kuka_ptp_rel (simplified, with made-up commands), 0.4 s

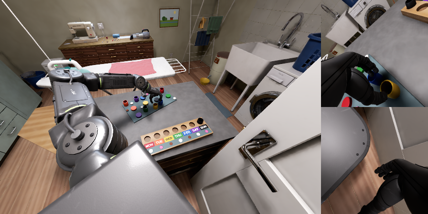R joints 1 14 -109 21 -35 -18 142, 41 -261 355, -49 -8 -87, 87 -2 -48, 81, tips 13 -10 103, 18 89 104, 3 90 105, -11 90 102, -24 88 86. L joints 99 94 -120 99 100 -33 -22, 436 478 856, 0 -1 -100, -95 31 0, 41, tips 13 -12 104, 20 -66 105, 6 -67 105, -9 -33 56, -18 -33 50. Torso joints 692. Base. Head 48 47. Camera 104 61 1363, 46 51 -73, 74 -67 0

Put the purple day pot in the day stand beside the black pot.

R: PTP_REL {A1 0.21, A2 0.63, A3 -0.02, A4 1.33, A5 1.11, A6 -0.54, A7 -1.20}
L: PTP_REL {A1 5.78, A2 3.08, A3 -4.30, A4 -15.87, A5 17.85, A6 -8.51, A7 -25.72}
